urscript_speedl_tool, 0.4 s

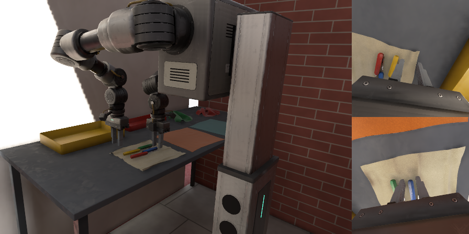R -70 421 1100, 0 100 0, 76 0 -65, 28. L -246 392 1037, 0 100 0, -76 0 65, 32. Base. Camera 448, 1 25 97, 100 -4 0

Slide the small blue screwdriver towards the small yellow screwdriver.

speedl(in_tool([-0.001, -0.001, 0.020, 0.00, 0.00, 0.00]), a=5) # right
rq_move(189) # right
speedl(in_tool([0.000, 0.000, 0.000, 0.00, 0.00, 0.00]), a=5) # left
rq_move(180) # left
set_base([0.000, 0.000, 0.000])
